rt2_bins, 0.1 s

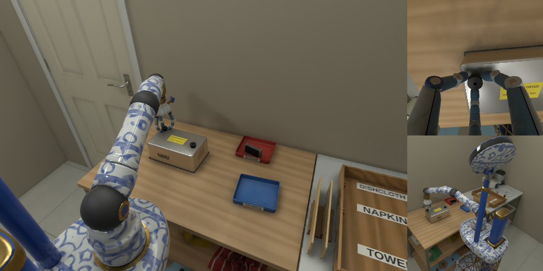R 651 245 120, 1 0 -100, -59 -81 -1, 31, tips 0 -23 146, 20 11 146, -21 11 146. Base. Camera -167 -409 828, 71 37 -60, 43 -90 -5

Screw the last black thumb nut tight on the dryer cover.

0 128 128 128 128 128 163 195 128 128 128 128 128 128 128 128 128 128 128 128
